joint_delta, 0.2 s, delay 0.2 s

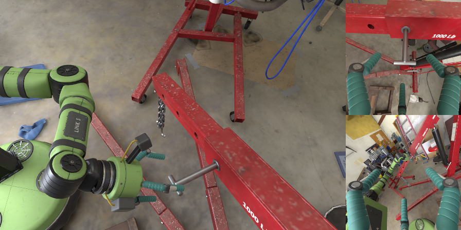R joints 55 34 -1 111 -72 78 -9, 449 -118 1170, 22 97 -7, 97 -23 -9, 102. L joints 75 58 -56 93 27 -100 -47, 589 498 983, 45 67 -58, 68 17 72, 102. Torso joints 592. Camera 668 400 1550, -32 34 -88, 65 76 7

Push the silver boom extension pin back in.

R500500500499501500499501 L487490495434486565488500
